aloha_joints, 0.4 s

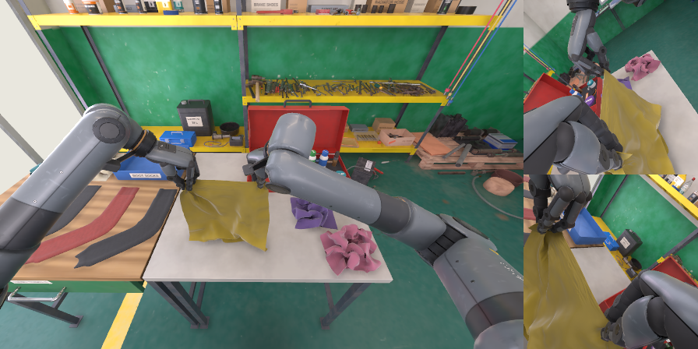R joints 51 38 -46 124 42 -90 49, 519 8 1083, 0 0 -100, 89 46 0, 0, tips 16 43 124, 24 51 125, 6 49 124, -14 43 57. L joints 28 58 -8 119 91 -87 -26, 512 207 1082, 1 1 -100, -30 95 0, 0, tips 16 -39 125, 24 -52 125, 6 -50 124, -14 -43 56. Torso joints 700. Base. Head 0 42. Camera 134 0 1462, 74 0 -67, 0 -100 0
[0.485, 1.016, -0.144, 2.075, 1.593, -1.519, -0.448, 0.00, 0.016, -0.039, 0.125, 0.024, -0.052, 0.125, 0.006, -0.050, 0.124, -0.014, -0.043, 0.056, 0.890, 0.665, -0.803, 2.173, 0.736, -1.574, 0.859, 0.00, 0.016, 0.043, 0.124, 0.024, 0.051, 0.125, 0.006, 0.049, 0.124, -0.014, 0.043, 0.057, 0.700, 0.000, 0.000, 0.000, 0.001, 0.734]

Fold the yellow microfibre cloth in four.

[0.548, 0.978, -0.206, 1.975, 1.542, -1.492, -0.510, 0.00, 0.023, -0.080, 0.103, 0.022, -0.029, 0.114, 0.006, -0.033, 0.114, -0.013, -0.042, 0.056, 0.909, 0.647, -0.808, 2.063, 0.736, -1.509, 0.802, 0.00, 0.023, 0.079, 0.104, 0.022, 0.030, 0.115, 0.006, 0.033, 0.114, -0.014, 0.043, 0.057, 0.700, 0.000, 0.000, 0.000, -0.001, 0.734]
